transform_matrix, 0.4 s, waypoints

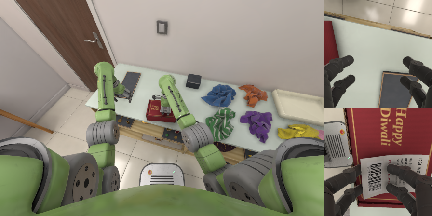R 509 -26 100, -6 0 -100, 99 -10 -6, 36, tips 19 -30 146, 18 22 146, -18 22 146, -18 -30 146. L 564 270 162, 9 -6 -99, 11 99 -5, 80, tips 19 48 147, 18 -48 147, -18 -48 147, -18 48 146. Base. Head 0 57. Camera 103 1 760, 54 0 -84, 0 -100 0
right matrix: 0.096 0.993 -0.062 0.509 0.995 -0.096 0.002 -0.026 -0.004 -0.061 -0.998 0.100; gripper: 0.036; thumb: 0.019 -0.030 0.146; index: 0.018 0.022 0.146; middle: -0.018 0.022 0.146; ring: -0.018 -0.030 0.146
left matrix: -0.991 0.106 0.086 0.564 0.101 0.993 -0.058 0.270 -0.092 -0.049 -0.995 0.162; gripper: 0.080; thumb: 0.019 0.048 0.147; index: 0.018 -0.048 0.147; middle: -0.018 -0.048 0.147; ring: -0.018 0.048 0.146
base: 0.000 0.000 0.000
head: 0.001 1.001

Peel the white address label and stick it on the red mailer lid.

right matrix: 0.100 0.973 -0.207 0.506 0.995 -0.097 0.023 -0.025 0.002 -0.209 -0.978 0.095; gripper: 0.007; thumb: 0.019 -0.019 0.144; index: 0.018 0.008 0.142; middle: -0.018 0.008 0.141; ring: -0.018 -0.014 0.143
left matrix: -0.991 0.106 0.085 0.564 0.101 0.993 -0.059 0.270 -0.090 -0.050 -0.995 0.162
head: 0.000 1.001
